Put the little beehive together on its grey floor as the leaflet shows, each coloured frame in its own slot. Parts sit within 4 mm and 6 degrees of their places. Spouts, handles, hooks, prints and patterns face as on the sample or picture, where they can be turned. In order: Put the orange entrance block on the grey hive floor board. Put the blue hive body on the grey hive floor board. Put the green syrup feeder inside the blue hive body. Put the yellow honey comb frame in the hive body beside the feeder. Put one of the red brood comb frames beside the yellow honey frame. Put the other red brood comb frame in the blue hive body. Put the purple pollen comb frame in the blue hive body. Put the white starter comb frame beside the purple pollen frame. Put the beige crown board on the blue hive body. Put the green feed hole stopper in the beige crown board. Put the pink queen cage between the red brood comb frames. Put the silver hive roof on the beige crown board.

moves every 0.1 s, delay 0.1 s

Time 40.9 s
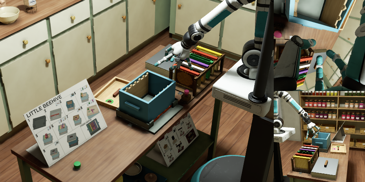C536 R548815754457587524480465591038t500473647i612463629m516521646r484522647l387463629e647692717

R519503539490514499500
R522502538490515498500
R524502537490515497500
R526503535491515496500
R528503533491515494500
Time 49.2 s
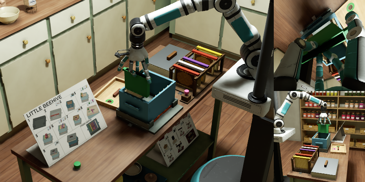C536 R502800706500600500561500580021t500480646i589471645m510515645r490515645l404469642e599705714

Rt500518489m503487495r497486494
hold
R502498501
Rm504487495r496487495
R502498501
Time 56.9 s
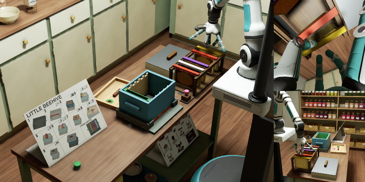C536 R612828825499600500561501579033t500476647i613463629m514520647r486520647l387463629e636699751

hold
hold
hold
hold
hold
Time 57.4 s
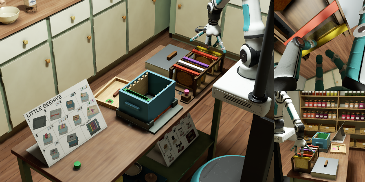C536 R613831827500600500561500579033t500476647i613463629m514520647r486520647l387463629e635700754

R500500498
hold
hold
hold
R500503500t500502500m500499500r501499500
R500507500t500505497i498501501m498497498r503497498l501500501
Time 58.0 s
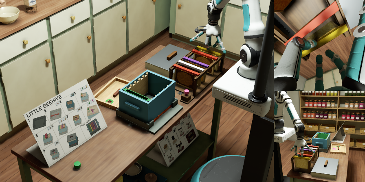C536 R612831826500600500561500579033t500476647i613463629m514520647r486520647l387463629e635700754

R500511500t500501500i500500499m499499500r501499500l500499500
R500513499i501500499m499499500l500500499
R500512499499500500500
R500508499i501500500
R501503500
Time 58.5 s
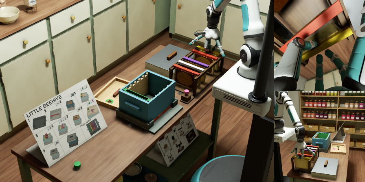C536 R612837826500600499561500579030t500477647i613463629m513518646r487519647l390464632e634702758

R501501499l498499498
Rl498499498
hold
Rt500502500m499499500r501498500l496499496
Rt500506500m497497500r503496500
Rm497496500r503496500
Rt500506500r503496500
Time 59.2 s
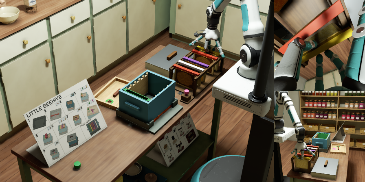C536 R612838826500600499561500579027t500479647i613463629m512517646r487517647l391465633e634703758

Rt500502500m497496500r503496500
Rt500506497i499500501m498497498r503496498l497499497
Rt500513492i496501503m494492494r506491494l500500499
Rt500517489i493502506m493489492r508488491l503501503
R501498500t500515491m495490494r506490493l505502504
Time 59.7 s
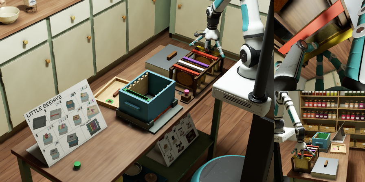C536 R612838826500600499561500579016t500484646i610464632m508514645r492513646l392465634e634703758

R501492499t500517489i494502505m495488493r505487492l505501504
R501484499t500519487i494502505m494486491r506485490l504501503
R501472499t500520487i494502505l505501503
R500460500t500521486i494502504m493485491r506484490l503501502
R500452499t500522485i497501502m493484490r506483489l503501502
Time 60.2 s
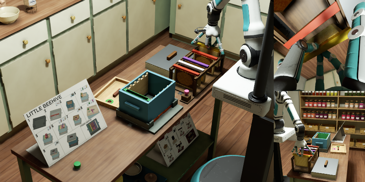C536 R612830826500600500561500579014t500485646i602467639m507513644r493513645l400467640e635701755

R500450498t500523485m493483490l504502503
R497452495i497501502r506482489
R492455491m494483490l502501501
R482464479
R472474469
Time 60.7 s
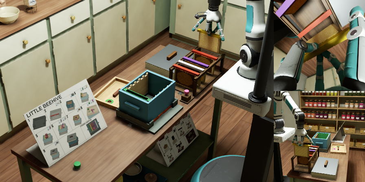C536 R609806824500600500561500579014t500485646i597468642m507513645r493513645l404469642e639695740

R467482462t500522486m495484491r505483490l502500501
R465487460
R464491459m496484491r504483490l503501502
R464493459
R464494459t500521486m497484491r504484491
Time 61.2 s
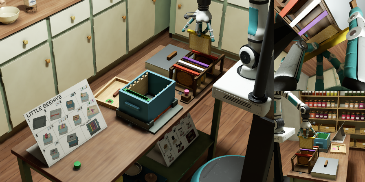C536 R591798803500600500561500579014t500484646i596469642m507513645r493512645l406469643e641692727

R463495458r503484491
R463495458l500500499
R463495458m498484491
R463494458
R462494459l503501501
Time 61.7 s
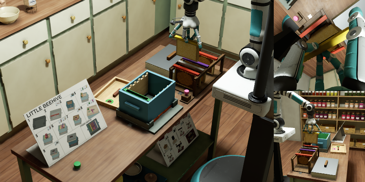C536 R571796781501600500561499579014t500484646i596469642m507512645r492512645l407470643e642692722

R462495459
R463496458
R463495458t500522486m498484492r502483491l502501501
R463495459
R463494459
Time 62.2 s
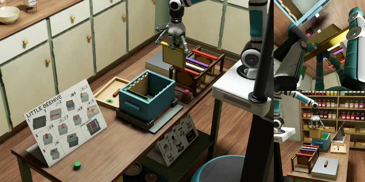C536 R550794759501600500561499579014t500484646i596469642m508512645r492512645l410471645e637692722

R463495459
R463495459m499484492r501483492
R463495459
R464495459
R465497459t500521486m500484492r500484492
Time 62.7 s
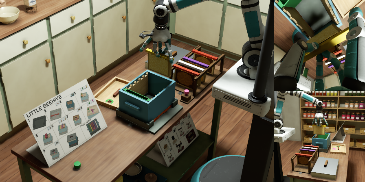C536 R529792737501600500561499579014t500484646i596469642m508512645r492512645l411471645e625694722

R465500460
R466503461t500521487m501485493
R470508465
R475513471
R485514482m501485493r499485492
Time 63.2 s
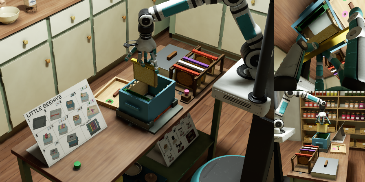C536 R511795717501600500561499579014t500484646i596469642m508512645r492512645l411471645e609700718

R494512492
R500506499r498485493
Rm502485493
Rt500522486
hold
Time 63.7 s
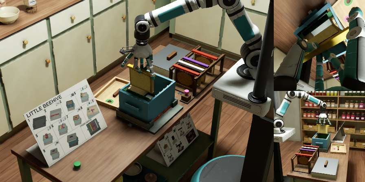C536 R507800713500600500561500579014t500484647i596469642m508512645r492512645l411471645e604703716

hold
hold
hold
R503497501
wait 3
Rt500522485i505498496r497484494l492497495
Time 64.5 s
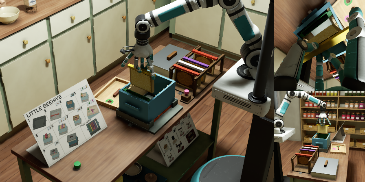C536 R508799714500600500561500579014t500484647i596469642m508512645r492512645l411471645e604702717

Rl488496493
Rl487495492
Ri506498495l488496492
Ri507498494r499484492l490497492
Ri507498494l491497492
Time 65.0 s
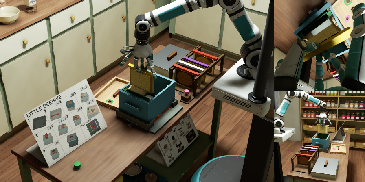C536 R508800714500600500561500579014t500484646i602467637m508512645r491512645l396466636e604702716

Ri508498493
hold
hold
R502503500499500501500
R502510500499499502500
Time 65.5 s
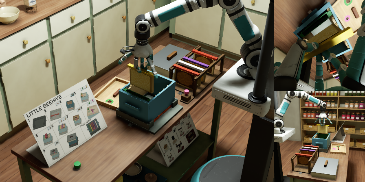C536 R508800714500600500561500579014t500483646i611464630m508512645r491511645l390464630e604702716

R502521500
R502531500
R502537500
R502539500
R502537501
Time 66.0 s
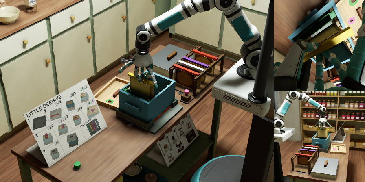C536 R508815713499600499560502580014t500483646i611464630m508512645r491511645l390464630e600705717

R502532501
R502524500
R502518500
R502513500
R502509501
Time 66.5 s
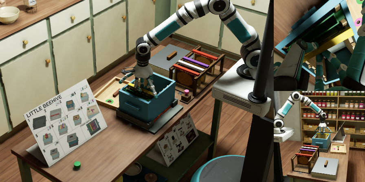C536 R508830714499600499560502580014t500483646i611464630m508512645r491511645l390464630e594709716

R501504500
hold
R501498500
hold
R502499501t500517490m498491496r503491495
Rt500506497m501496499r500496499l499500500
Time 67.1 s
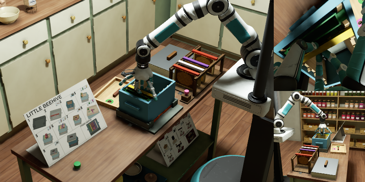C536 R508833714499600499560502580014t500483646i611464630m508512645r491511645l390464630e592710716

Rt500499500m501500500r499500500l500501500
Rr499500500l501500500
Rt500500499m501500499
R501498500t500500499m501501499r499500499
Rt500498499m502502499r498502499
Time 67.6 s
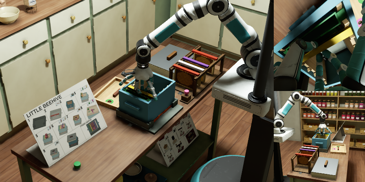C536 R508833714498600499560502580018t500481647i611464630m509513645r491513646l392465631e592710716

Rt500497500m503503500r497503500
Rt500497500m502502500r497503500
Rt500496500m500501500r499501500
R501498500
R501494499t500496501m499499500
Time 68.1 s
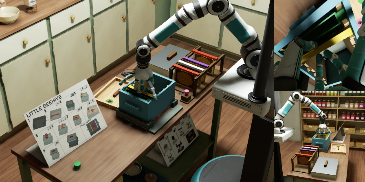C536 R508832714499600499560502580024t500479645i611464630m511516644r488516645l392465632e592710716

R502487500
R507478505501500502500t500498502
R514471512502500506500t500500501m501501501r500501501l497499499
R524474521503501511500t500501500i501500500m502502501r499502501l496499498
R534482529503501515500i501499500m502502502l500500501
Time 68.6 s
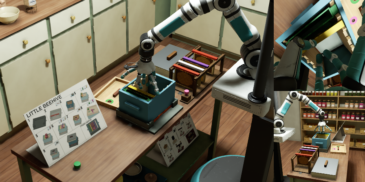C536 R511823717492600501560504580026t500476647i611464630m511515645r488516646l389464630e599705717

R539491534504500517500m502502502l499500499
R540496536505500517500t500501500
R540499536505500514500m501501500
R540500536504500511500
R540501537502501507500
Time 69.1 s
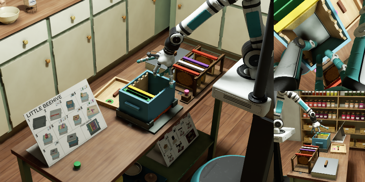C536 R531820735465593508558515580028t500478647i612463629m513518647r487518646l388464629e626694720

R540501538
R539501539500500497500i501500500
R538501538499500492500
R537501538498500487500
R537501537497501484500
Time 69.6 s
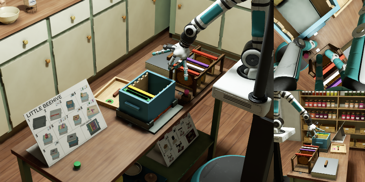C536 R552820754467594508558514580028t500478647i613463629m513518646r487518646l388464629e640692720

R536504537496501482500
R534508536496500482500
R529515530496500484500
R523521524497500487500l500500501
R514520514499500491500
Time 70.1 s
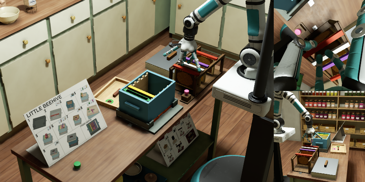C536 R570826771495600500561503579028t500478647i612464630m513518646r487518646l388464629e634693726

R506514506l500500501
R502507501
hold
Rl499500499
hold
hold
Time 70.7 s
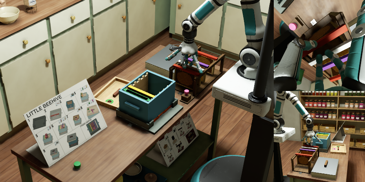C536 R572831774500600500561500579028t500478647i612464630m513518646r487518646l389464631e628695732

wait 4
R501503500
R501507500
R501511500
R501514501
R501513501
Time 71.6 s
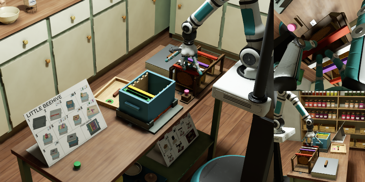C536 R572835774500600500561500579028t500478647i612464630m513518646r487518646l389464631e626695733

R501509500
hold
hold
hold
Rt500504500m498498500r501498500
Rt500505500m497496500r502497500
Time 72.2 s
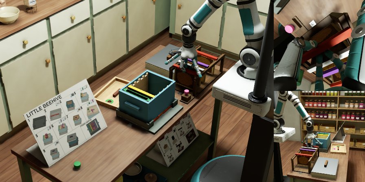C536 R572838774500600500561500579028t500478647i612464630m513518646r487518646l389464631e623697735

Rt500505500
Rt500504500m497496500r503497500
Rt500501500m498497500r503497500
Rt500509495i499500500m496494496r504495497l499500499
Rt500518489i497501503m492488491r508488492l502501502
Rt500521486i494502505m490485489r509486489l505502505
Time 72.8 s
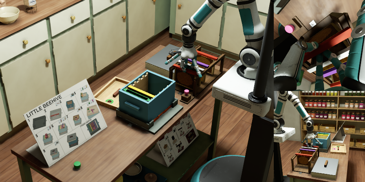C536 R572838774500600500561500579018t500483647i611464631m510514647r491514646l389464631e623696735

R501496500i494502505m493487491r507487491l507502506
R501490500t500521486i494502505m493485490r506486490l507502506
R501479500t500522485i494502505m493484489r506484490l506501504
R501467500m493483489l504501503
R501456500l503501502
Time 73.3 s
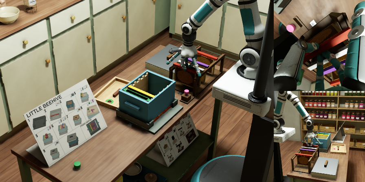C536 R572834774500600500561500579014t500485646i603466638m507513644r493513644l398467638e626695733

R500451500m494483490l504501503
R499450499r505484490l502501501
R497451497
R489456490
R478465479
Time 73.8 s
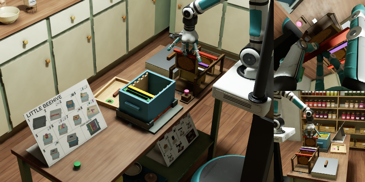C536 R571810773500600500561500579014t500485646i600467640m507513644r493513644l403469642e640692722

R468475470t500523484m495482489r504483490
R463484465
R461489463
R460491463499501500500
R460491463m496482490r503483490
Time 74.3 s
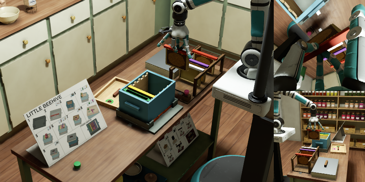C536 R554797758501600501561499579014t500485646i600467640m507513644r493513644l406470644e639692721

R460492462
R460492462
R460491463
R461492463m497482490r503482490
R461494463
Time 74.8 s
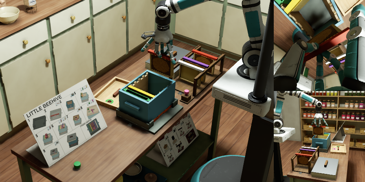C536 R532793738501600500562499579014t500485646i600467640m507513644r493513644l406470644e625694721

R464502466
R470511471m498481490r502482491
R480516479
R491516490
R498510498
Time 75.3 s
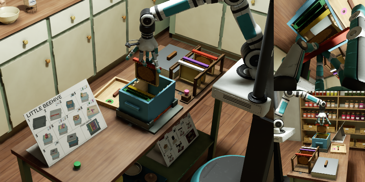C536 R514797721501600500562499579014t500484646i600467640m507512644r493512644l406470644e609700719

R501504500
Rm499482491r501482491
hold
hold
Ri505499496r500482491
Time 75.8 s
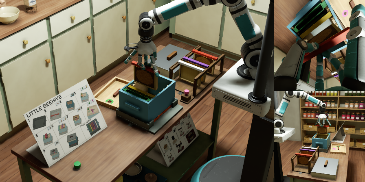C536 R513800721501600500562500579014t500484646i600467640m508512645r493512645l406470644e608700719

hold
hold
Ri505498496
Ri504498496
Ri504498496
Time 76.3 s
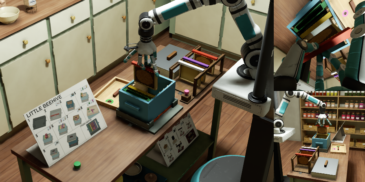C536 R513800721500600500562500579014t500484646i605466636m508512645r492512645l406470644e608700719

Ri504499495
hold
hold
R502503500499499501500
R503509500498499501500
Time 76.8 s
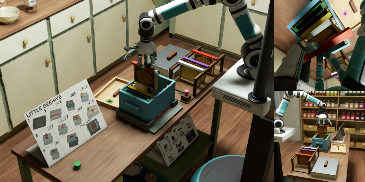C536 R513800721500600500562500579014t500484646i609465631m508512645r492512645l406470644e608700719

R503520501
R502529501
R502535500
R502537500
R502534500
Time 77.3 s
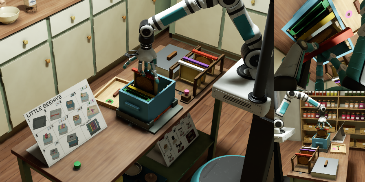C536 R513812721500600498561502579014t500484646i609465631m508512645r492512645l406470644e604703719

R502529501
R502522500
R502517500
R502513500
R502509501
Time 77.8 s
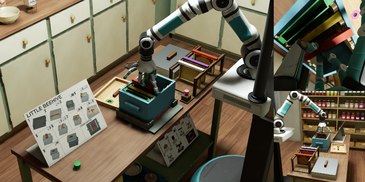C536 R513827721500600498561502579014t500484646i609465631m508512645r492512645l406470644e597706719

R501504501500500501500
hold
hold
R502499500t500518489i502499499m496489494r504489494l499499499
Rt500506497i501500500m500495498r500495498l498499499
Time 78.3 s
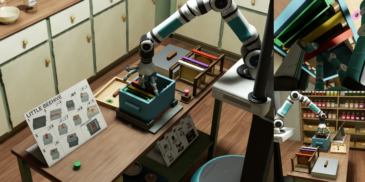C536 R513830721499600498561502579014t500484646i609465631m508512645r492512645l406470644e596707719

Rt500499500i499500500m501500500r499500500l499500500
Rm501500500r499500500
Rt500500499m501501500r499501500l501501501
Rl499500499
Rt500496500i503499499m503503500r497503500l496499497
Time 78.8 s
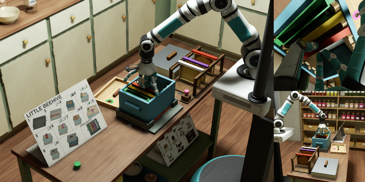C536 R513830721499600498561502579016t500483646i607465632m508513645r492513645l405469643e596707719

Rm502503500r498503500l497499498
R501499500l497499498
Rl497499498
R501498500l496498497
R501493500l495498497
R502486502l494498496
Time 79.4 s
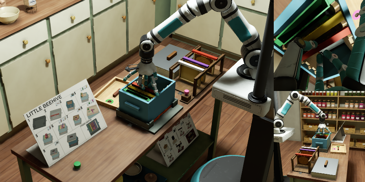C536 R513830721499600498561502579024t500479646i610464631m510516645r490516645l406470644e596707719

R508478508501500502500t500499500i501500499m501501501r499501501l494498496
R517473516503500504500i502499499m502501501r498501501l490497493
R527476526504500507500l492498494
R534484534506500509500t500499501i502499499m502501501r498501501l489496491
R538492539507500510500
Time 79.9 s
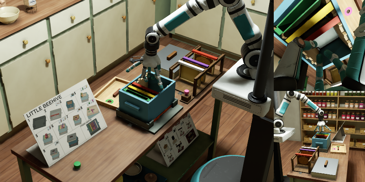C536 R519820727493600502561503579026t500478646i612463630m512517646r488517646l398467638e608700720

R539496539507500510500
R540499540507500510500l494498494
R540500540506501510500l496499496
R540501540506501509500
R540501541505500507500l498499498
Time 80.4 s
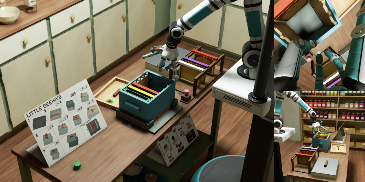C536 R539818748475596513560505580028t500477647i611464631m513518646r487518646l391464633e631693721

R540501541504500504500
R540501541503500502500
R539502541l496499496
R539502542500500499500
R539501543498501496500
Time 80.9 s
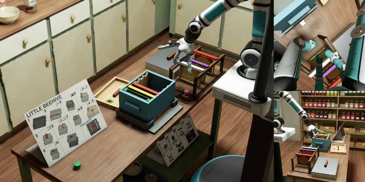C536 R560819769467593519560505580028t500477647i611464631m513518646r487518646l391464633e644692719

R539501543497501494500l497499498
R538501542497500492500
R538502542496500491500l496499496
R537502543494500489500
R537504542494500488500
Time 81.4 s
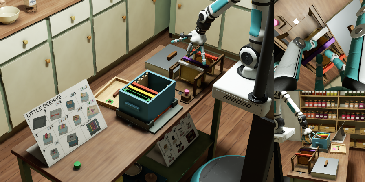C536 R580820791476596514560503580028t500477647i611464631m513518646r487518646l389464631e642692723

R536507541494500488500
R535509539494500489500
R531515535495500490500
R526519529496501491500
R516519518497501494500
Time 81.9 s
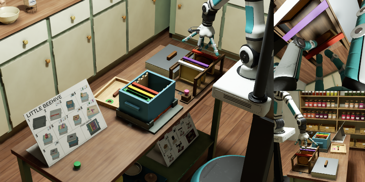C536 R600825811495600502560501580028t500477647i611464631m513518646r487518646l387463629e636695740

R507515508
R502508501
hold
hold
hold
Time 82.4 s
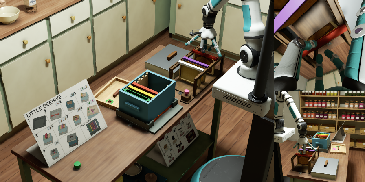C536 R604831816500600500561500579028t500477647i611464631m513518646r487518646l387463629e633698748

R500502500
R500506500
R500511500
R500514499
R501513499
